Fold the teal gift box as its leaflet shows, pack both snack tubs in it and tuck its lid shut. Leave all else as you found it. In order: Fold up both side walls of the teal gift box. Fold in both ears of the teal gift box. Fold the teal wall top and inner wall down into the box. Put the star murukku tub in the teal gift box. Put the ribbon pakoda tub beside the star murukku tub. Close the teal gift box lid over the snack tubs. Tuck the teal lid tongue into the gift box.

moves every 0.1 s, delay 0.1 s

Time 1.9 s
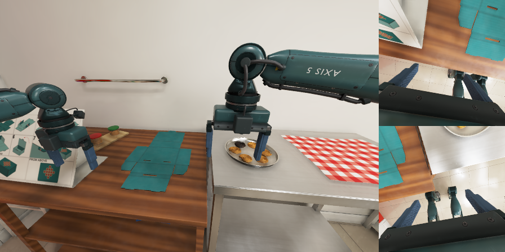C524 R528553319500600500599500488110e593510282 L412572332500600500599500489110e374529267 E507524

hold
E499510
E498535
E496565
E495586
E495588
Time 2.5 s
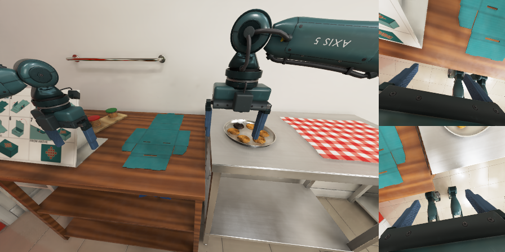C537 R527548321500600500599500489110e592505284 L410566332500600500600500490110e373524267 E506536

E496568
hold
hold
hold
hold
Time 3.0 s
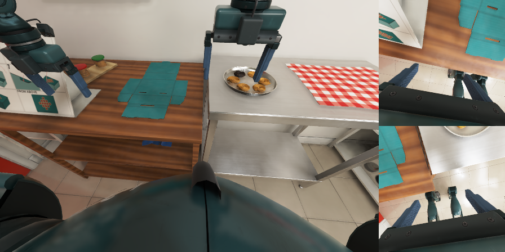C550 R525543323500600500600500490110e591500288 L409561333500600500600500491110e373519267 E505550

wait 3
R500499500 L500499500
R500495500e500495500 L500495500e500495500
R500489500e500488500 L500489500e500488500
R500483500e500483500 L500483500e500483500
R500479500e500480500 L500479500e500480500
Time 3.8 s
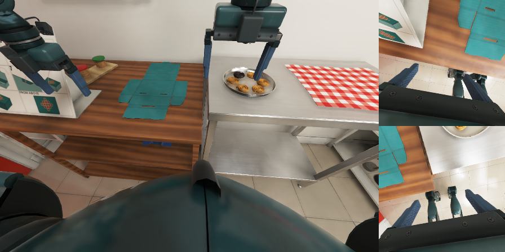C550 R526542323500600500600500490110e591499288 L409561333500600500600500491110e373519267 E505550

R500475500e499478500 L500475500e500478500
R500475500e499478500 L500476500e500478500
R500478500e500479500 L500478500e500479500
R500479500e500479500 L500479500e500479500
R500479500e500479500 L500479500e500479500
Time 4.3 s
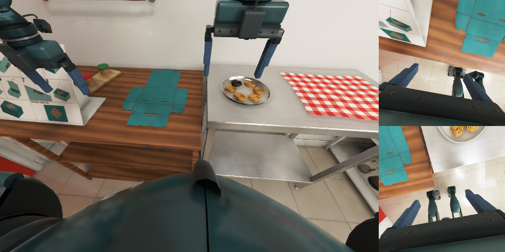C550 R526541324500600500600500490110e591499288 L409560333500600500600500491110e373518267 E505550

R500480500e500479500 L500479500e500479500
R500480500e500479500 L500479500e500479500
R500479500e500479500 L500479500e500479500
R500479500e500479500 L500480500e500479500
R500479500e500479500 L500479500e500479500
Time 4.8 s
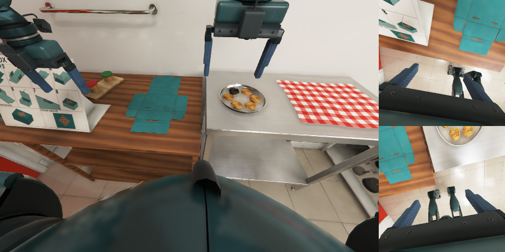C550 R526541324500600500600500490110e591499288 L409560333500600500600500491110e373518268 E505550

R500480500e500479500 L500479500e500479500
R500480500e500479500 L500480500e500480500
R500479500e500479500 L500480500e500479500
R500479500e500480500 L500479500e500479500
R500481500e500481500 L500480500e500480500
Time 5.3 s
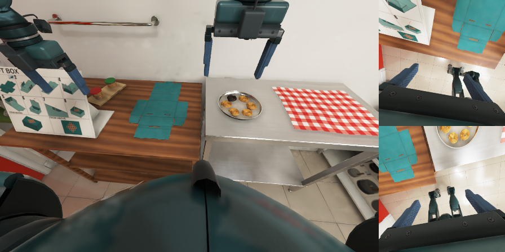C550 R526541324500600500600500490110e591499288 L409560333500600500600500491110e373518268 E505550

R500484500e501482500 L500484500e500482500
R500489500e501484501 L500489500e499484499
R500495500 L500495500
hold
hold
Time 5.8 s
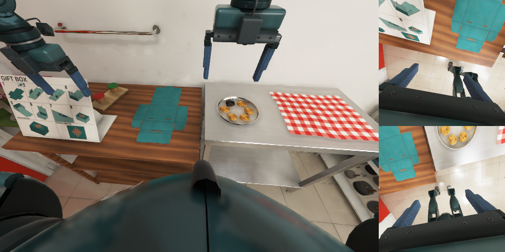C550 R526543323500600500600500490110e591500288 L409562333500600500600500491110e373519267 E505550

hold
hold
hold
B500502500
B500507500
B501513500
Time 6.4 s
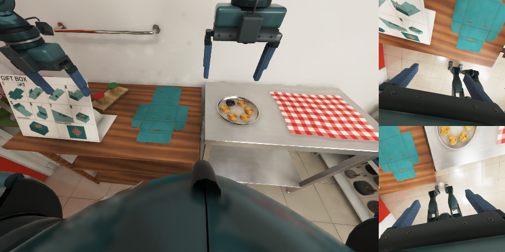C550 R525543324500600500600500490110e591500288 L409561333500600500600500491110e372518267 E505550

B501519500
B501523500
B501528500
B501531500
B501534501
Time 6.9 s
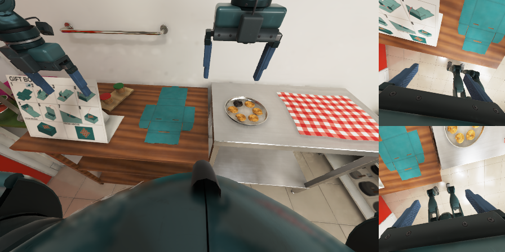C550 R525543324500600500600500490110e591500288 L409561333500600500600500491110e373518267 E505550

B502534501
B502534500
B501533500
B501531500
B501528500
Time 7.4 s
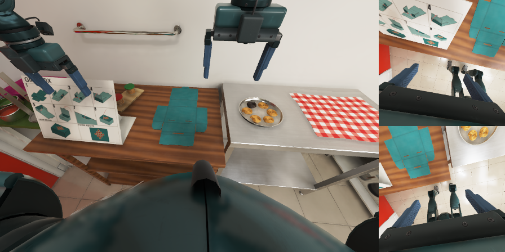C550 R526543324500600500600500490110e591500288 L409561333500600500600500491110e373518267 E505550

B501524500
B501518500
B501513500
B500507500
hold
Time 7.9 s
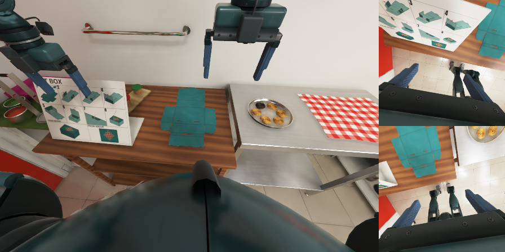C550 R526543323500600500600500490110e591499288 L409561333501600500600499491110e373518267 E505550

hold
hold
hold
hold
hold
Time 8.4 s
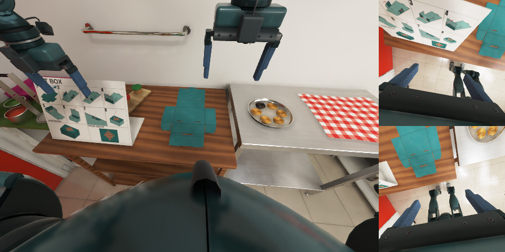C550 R526543323500600500600500490110e591500288 L409561333500600500600500491110e373518267 E505550

hold
R475513493489500516500 L505498506500511501500
R449523486478501532497 L509497513501522502497
R444519488475505537500 L512498516501526503500
R446509492475509537496e505547514 L513498515500526503496
R451501500475514536500e505547510 L515498513500526502500
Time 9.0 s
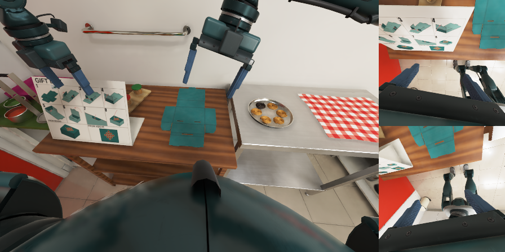C550 R505550319456586473590540479105e593519295 L413560338497600501592503460105e377514274 E505550

R457495511475518534500e506550506 L516499513500526501500
R464494523475523532500e505549503 L517500514500527501500
R472495533475526529496e505546499 L519501514500527501496
R482501543474528526500 L520502513500526501500e513493515
R490508552473531522500 L521503512500527500500e513493515
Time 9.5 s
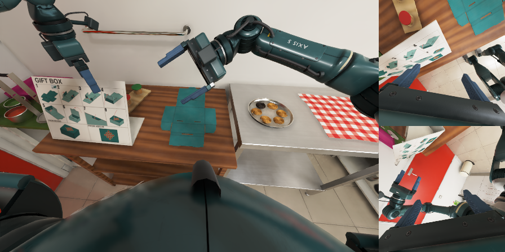C550 R485548330408529475538559428101e595544297 L423560346496600503560505420101e384510282 E505550

R499516557474532517500 L521504512499527500500
R507523558474533513497 L522504511499526500497
R513525558475533510500 L524506510500527499500
R517523553478530506500 L524506509500527498500
R520523548481529502500 L524507509499527498500e514500514
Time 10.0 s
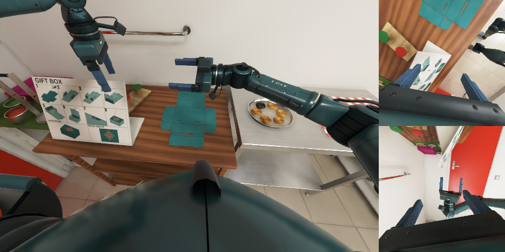C550 R488559361404503528474519406098e595557294 L436563352498600504512504401098e391510291 E505550

R521523542484526498496 L525507508499527498496e515499514
R523524536487524494500 L527508507499527498500
R525526532489522491500 L527509507500527497500
R526528528489520490500 L526510506500526497500
R527530526488520490497 L525512506500526497497
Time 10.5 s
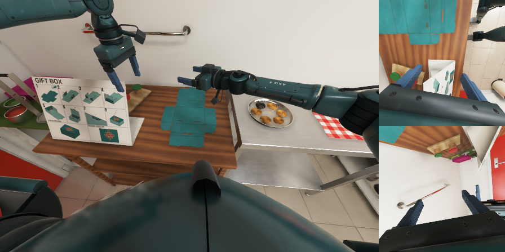C550 R501573381427522564434501425094e594540297 L450567356504600502461503408094e399512299 E505550

R528532523486519491500 L522515507500524496500
R529535520484519492500 L518517508500523496500e512509512
R528537514482518493500 L514520510500521497500e512508511
R525537509481517493497 L510522511501519498497
R518527504485512495500 L505518509501514499500
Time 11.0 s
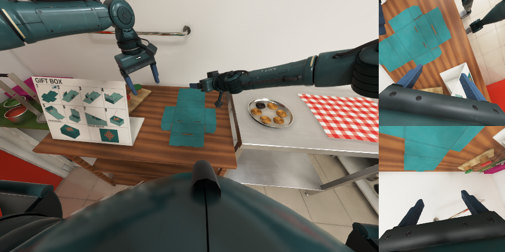C550 R517592392457552574412494453088e577520302 L461577360510600498425506434088e406518305 E505550

R511516500491507497500e476488502 L503511506501509499500
R509513498493505497500e488496501 L503508504501506500500
R508512498493505497500e493500501 L502508504501506500500
R506512498493505498500e495503502 L501509504501506499500
R506513498492505498497e497504501 L502510504501506499497
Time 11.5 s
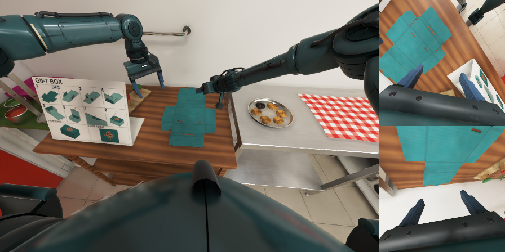C550 R523600392471566569406493467088e570518303 L462584363510599498415508448088e408521307 E505550

R508515495490505498497e497504501 L502511505501508500497
R509517492489506498500e501508502 L503514506501510500500
R509518491488506497500e508515502 L503515506501510500500
R509520488485507497500e513521501 L503518507501512499500
R511524482481508497500e512526502 L503523508502516499500
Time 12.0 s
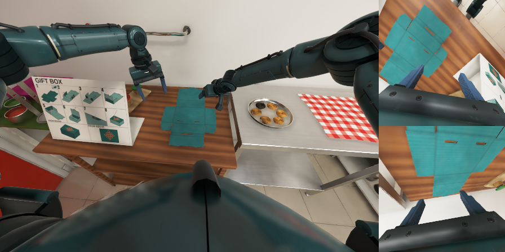C550 R528609388481580556403492479085e572524304 L464591366511599498407509463085e411526310 E505550

R511526475477508497500e508527502 L504527509502518500497
R508523470476507497497e504526502 L504529509502519500500
R505519468476506498496e500521501 L503530508502519500500
R501514470478505499500 L503530507503516500500
R498511475481504499500 L502530506502513500497
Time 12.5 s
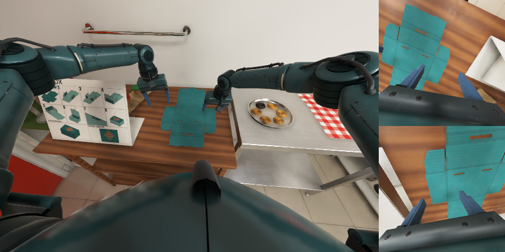C550 R532621373490598519401490497081e574537305 L466607371510599498401510498082e416535313 E505550

R498508485486504499500 L502530506501509500500
R499507494491504500497 L502530505501504501500
R499505501496504500500 L502531504e511513502
R499504504499504499500 L501526503501499501500
L501513501
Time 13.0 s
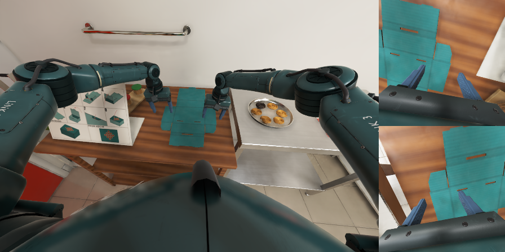C550 R531625368491600501401491507078e568542306 L467624373509600499401509509079e423544315 E505550

L500503500
R500500500
hold
R501504500 L500504500
R502514500 L501514500500499500500
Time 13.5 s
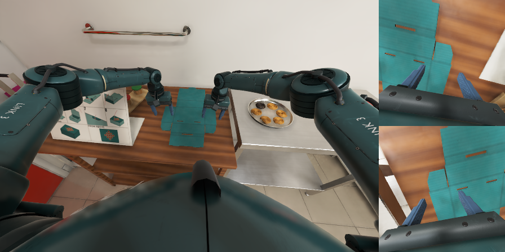C550 R531626368492600501401492508078e568543306 L467626373509600499401509508079e423545315 E505550

R503522501 L502522501
R503524501 L502525501
R503521500 L502522500
R501516499 L501516500
R500511500500500500500 L500511501
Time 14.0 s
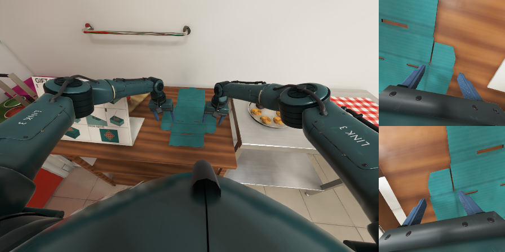C550 R532637368492600501401491508078e565551305 L468638373509600499401509508079e427552315 E505550

R500510500 L500510500
R500509500 L500509500
hold
hold
R499504501 L501502501
